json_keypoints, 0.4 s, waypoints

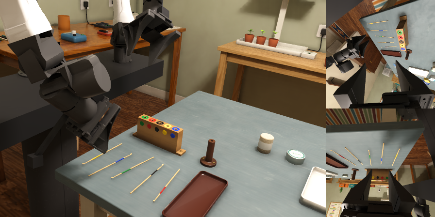R 311 -126 77, 13 68 -72, -98 22 2, 42. L 272 93 236, 40 -59 -71, 37 81 -47, 75. Camera 711 -583 453, -42 81 -41, 86 50 9
{"right": {"points": [294.8, -207.2, 164.1, 341.0, -132.3, 76.7, 280.4, -119.0, 78.2]}, "left": {"points": [224.8, 163.5, 320.7, 289.6, 131.1, 213.9, 254.8, 54.6, 258.2]}}

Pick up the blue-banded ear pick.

{"right": {"points": [295.6, -206.3, 139.0, 339.1, -129.4, 52.2, 278.1, -118.2, 53.6]}, "left": {"points": [221.4, 155.0, 312.6, 285.0, 122.4, 205.1, 257.0, 45.8, 253.8]}}
